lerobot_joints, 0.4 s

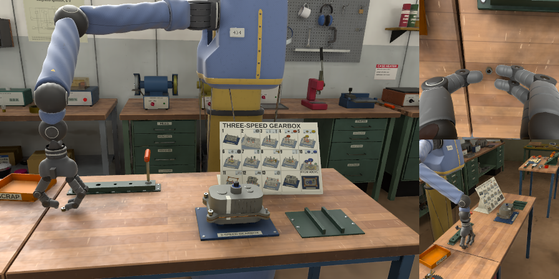R joints 82 62 -115 75 -58 3 13, 728 -683 17, 0 -1 -100, -5 100 -1, 22, tips 0 -23 158, 15 21 160, -15 21 160. Torso joints 915. Base. Camera 1659 -273 552, -95 6 -31, 6 100 2
{"j1.pos": 81.9, "j2.pos": 61.8, "j3.pos": -114.8, "j4.pos": 75.3, "j5.pos": -58.1, "j6.pos": 3.2, "j7.pos": 12.8, "grip.pos": 15, "thumb_x.pos": 0.0, "thumb_y.pos": -23.3, "thumb_z.pos": 158.4, "index_x.pos": 15.2, "index_y.pos": 21.4, "index_z.pos": 160.3, "middle_x.pos": -15.2, "middle_y.pos": 21.5, "middle_z.pos": 159.8, "t1.pos": 914.7, "forward.pos": 0.0, "left.pos": 0.0, "turn_left.pos": 0.0}

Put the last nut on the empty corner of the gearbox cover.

{"j1.pos": 81.4, "j2.pos": 61.1, "j3.pos": -115.2, "j4.pos": 74.4, "j5.pos": -57.2, "j6.pos": 3.5, "j7.pos": 9.0, "grip.pos": 14, "thumb_x.pos": 0.0, "thumb_y.pos": -23.3, "thumb_z.pos": 158.4, "index_x.pos": 15.2, "index_y.pos": 22.1, "index_z.pos": 160.2, "middle_x.pos": -15.2, "middle_y.pos": 21.6, "middle_z.pos": 159.8, "t1.pos": 914.7, "forward.pos": 0.0, "left.pos": 0.0, "turn_left.pos": 0.0}
